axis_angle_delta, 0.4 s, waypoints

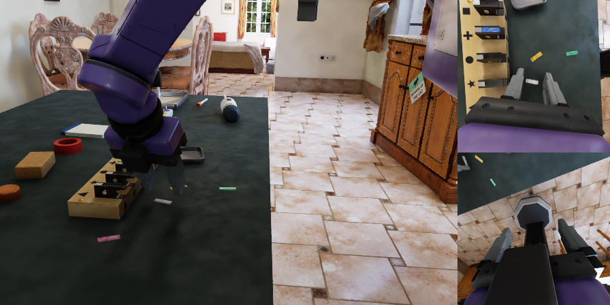R 353 -62 281, 0 0 -100, 0 -100 0, 94. L 541 166 32, -3 -50 -87, -100 7 0, 40. Camera 318 694 284, 21 -92 -34, -97 -23 2

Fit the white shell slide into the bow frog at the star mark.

right position: 0.0 0.0 0.0
left position: -0.1 0.1 -1.2; rotation: -0.28 0.04 -0.96 1.6; gripper: 3.2
